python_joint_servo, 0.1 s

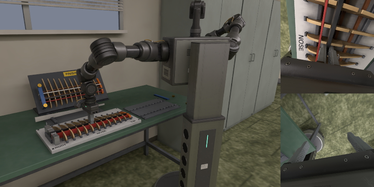R joints -49 140 30 110 -52 19 142, 493 -386 1029, 0 0 -100, 13 -99 0, 110. L joints 79 131 -115 115 -57 -7 4, 22 638 870, -1 0 -100, 91 41 0, 7. Torso joints 772. Base. Camera -1100 656 1383, 92 -25 -29, -26 -96 0
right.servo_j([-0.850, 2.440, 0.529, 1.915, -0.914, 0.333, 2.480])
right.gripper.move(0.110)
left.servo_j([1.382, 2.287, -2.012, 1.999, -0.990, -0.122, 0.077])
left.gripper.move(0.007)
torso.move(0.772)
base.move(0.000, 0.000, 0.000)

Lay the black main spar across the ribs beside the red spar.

left.servo_j([1.384, 2.287, -2.017, 2.001, -0.987, -0.126, 0.076])
left.gripper.move(0.000)
